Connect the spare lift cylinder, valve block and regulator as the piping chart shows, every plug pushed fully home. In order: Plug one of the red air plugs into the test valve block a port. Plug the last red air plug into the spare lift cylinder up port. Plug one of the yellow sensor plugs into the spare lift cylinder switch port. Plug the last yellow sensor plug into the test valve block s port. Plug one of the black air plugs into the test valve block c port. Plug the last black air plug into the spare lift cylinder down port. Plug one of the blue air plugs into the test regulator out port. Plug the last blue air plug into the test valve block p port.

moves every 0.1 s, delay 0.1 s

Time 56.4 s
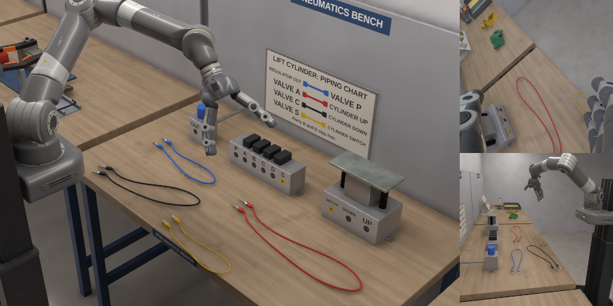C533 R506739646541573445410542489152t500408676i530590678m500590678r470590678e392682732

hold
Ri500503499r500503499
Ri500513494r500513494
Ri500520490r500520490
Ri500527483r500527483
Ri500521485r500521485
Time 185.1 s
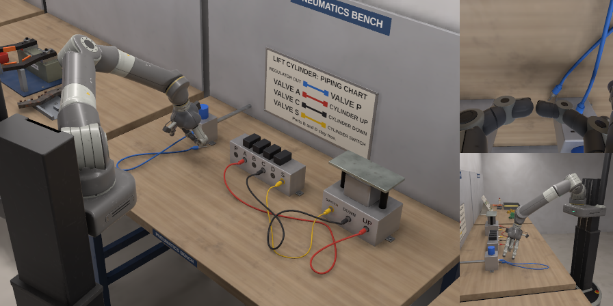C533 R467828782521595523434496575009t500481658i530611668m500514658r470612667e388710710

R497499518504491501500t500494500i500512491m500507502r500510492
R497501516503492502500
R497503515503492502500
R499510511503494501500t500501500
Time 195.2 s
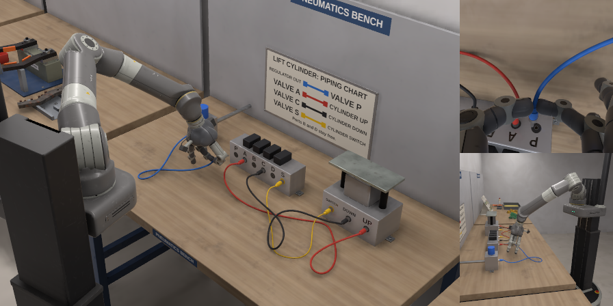C533 R488833752533594509434517573002t500484658i530593677m500509661r470593677e391712711

R511511510t500509495i500501499m500484491r500501500
R506507507t500511494i500502499m500482489
R503503503t500510495i500501500m500484490
Rt500507496m500488493r500499500
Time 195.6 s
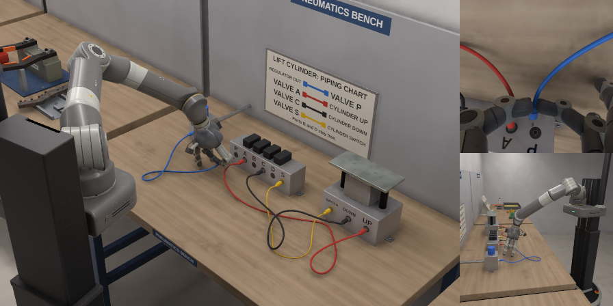C533 R491836755534594508434518573002t500484658i530594676m500509661r470594677e394717713

hold
Rr500500499
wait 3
R500500501
hold
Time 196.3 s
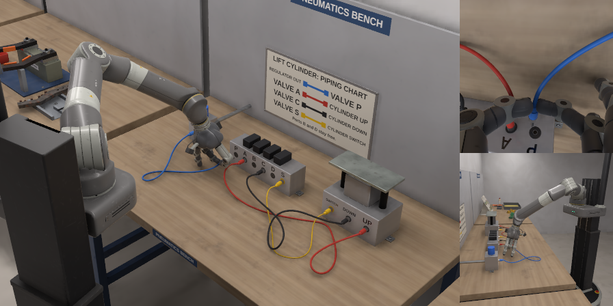C533 R491836756534594508434517573002t500483658i530594677m500509661r470593676e394717713

R500500500
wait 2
R500501502505497499500
R501502503510493497500
R503502502509493496500t500508496i500501499m500487492r500501500
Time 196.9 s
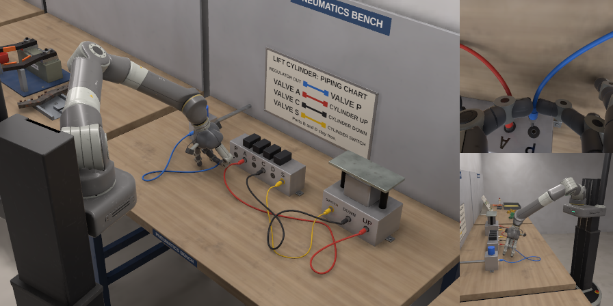C533 R491837756534593512433515573002t500483658i530594677m500509661r470593676e394715712

R504501502506496496500t500510495m500484491
R504501504503498498500t500507496m500488493r500500501
R505500504t500509495m500486491
R506500504t500510495m500483490
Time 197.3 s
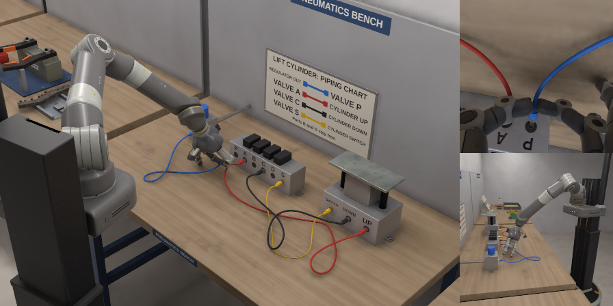C533 R492837758537590523429512569002t500484658i530595676m500509661r470595676e398710712

R505500503t500511494m500481488
R505499504t500513493m500479487
R506499506t500514492m500477485r500501500
R507500507m500477484
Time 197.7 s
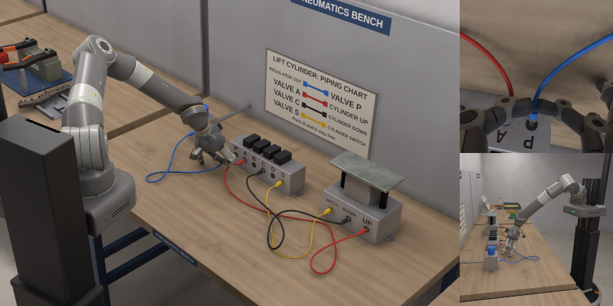C533 R494837760538590523429512569001t500484658i530595676m500509661r470594677e399712712

R506500506
R507498508t500514492
R508499509
R509499509
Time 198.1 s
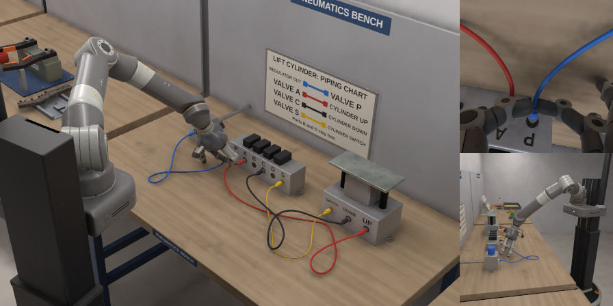C533 R496837761538590523429512569001t500484658i530595676m500509661r470595677e400714713

R510498510
R511498512
R512497513
R511497513
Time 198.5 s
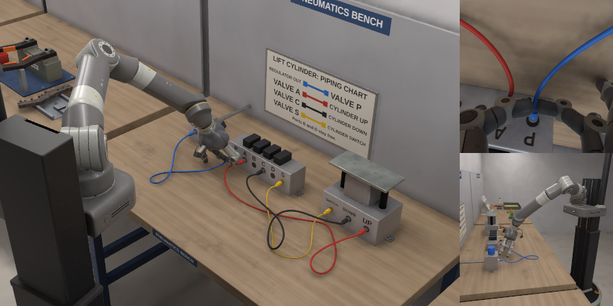C533 R497837762538590522429512569001t500484657i530595676m500509660r470595677e401715713

R509497511
R505498506501499500500
R500499501
R498499499
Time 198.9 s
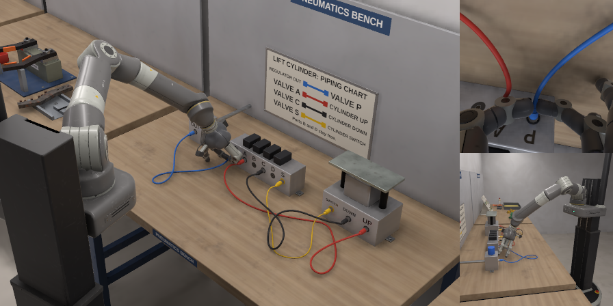C533 R499837763538590523429512570001t500484657i530595676m500509660r470595677e402715713

R497499498
Rt500513493i500499501m500479486r500500499
Rt500514492m500477485
R498500498m500476484
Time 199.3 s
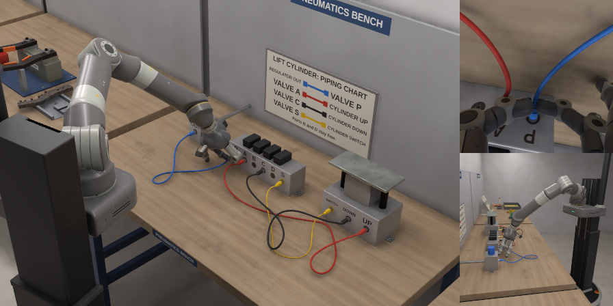C533 R498837763538590523429512569001t500484658i530595676m500509661r470594676e402714713

hold
Ri500501500m500477484
Rt500509494i500508496m500485489r500507497
R498500499t500500499i500520488m500500496r500520489
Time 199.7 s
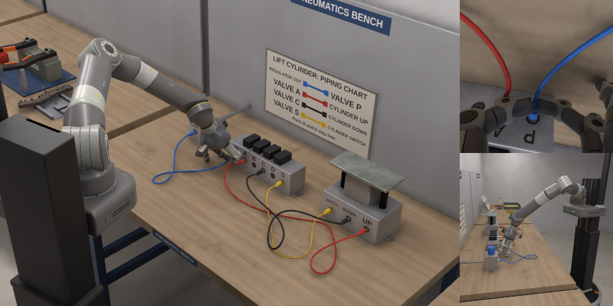C533 R498837763538590523429512569001t500484658i530596676m500509661r470597675e402714713

Rt500493501i500522487m500511499r500523486
Rt500492501i500519487m500513499r500521485
Rt500491501i500513490m500512500
R500500498t500493500m500505501
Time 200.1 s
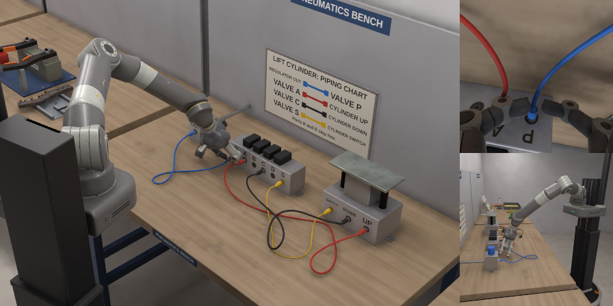C533 R498837764537590524428512569019t500478658i530621660m500521660r470622659e401714713

hold
Rt500495500
R500500498m500499500
R499497497
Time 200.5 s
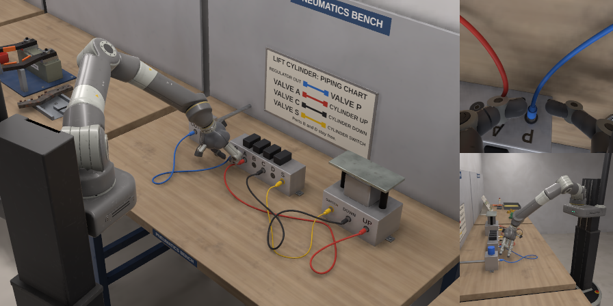C533 R498836763538590523429512569024t500475657i530625657m500522660r470624657e401714713

R496493495t500498501
R489486491t500500501
R483479486t500503500
R477473481500501501500
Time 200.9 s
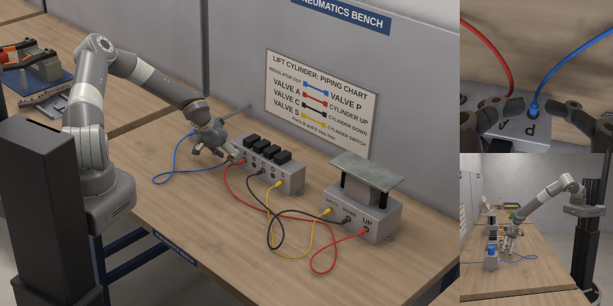C533 R493831759538590524429512569025t500474658i530625657m500522660r470624657e397706711

R474471476500501502500t500498500m500505500
R474469474500501504500t500488501m500513501
R475467473500502505500t500485507m500518509e483462481
R475466473500502506500t500486508e483463478
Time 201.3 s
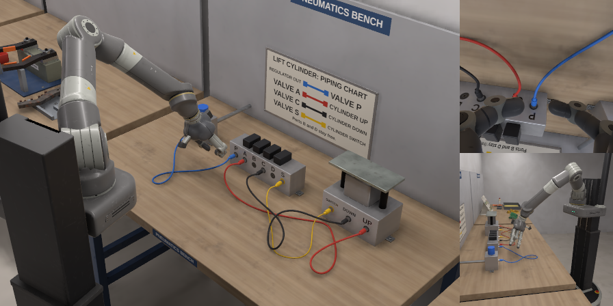C533 R483818750534591524429508570037t500469659i530625657m500530661r470624657e391693705

R475466474500502506500
R477468476500502506500
R481471478499502505500t500498502
R486479484499501504500t500498501
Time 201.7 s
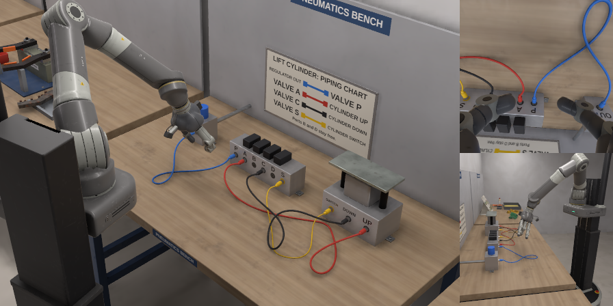C533 R472802738527593524431501572060t500457667i530625657m500541669r470624657e384674692

R491487490499501503500t500500499
R496495495t500501499
Rt500501499
hold
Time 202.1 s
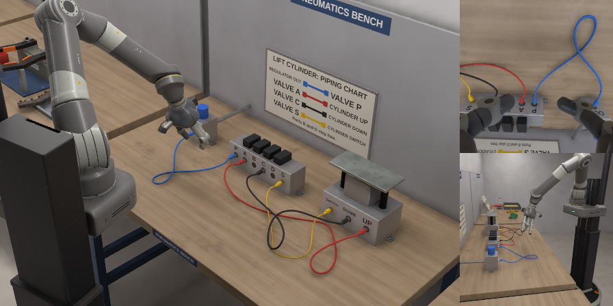C533 R469799735525594524431500573060t500457667i530625657m500541669r470624657e383670689

hold
hold
hold
hold
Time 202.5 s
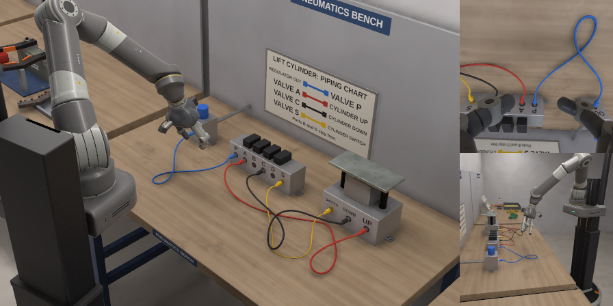C533 R469799735525594523431500573060t500457667i530625657m500541669r470624657e383670689

hold
hold
hold
hold
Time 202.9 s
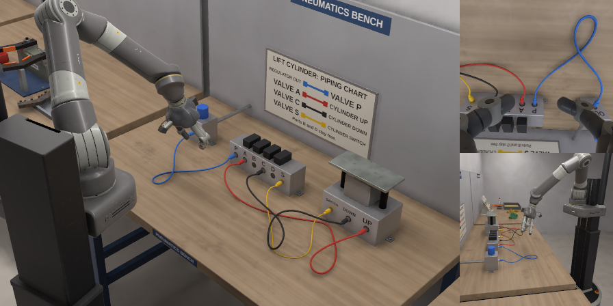C533 R469799735525594523431500573060t500457667i530625657m500541669r470624657e383670689

done
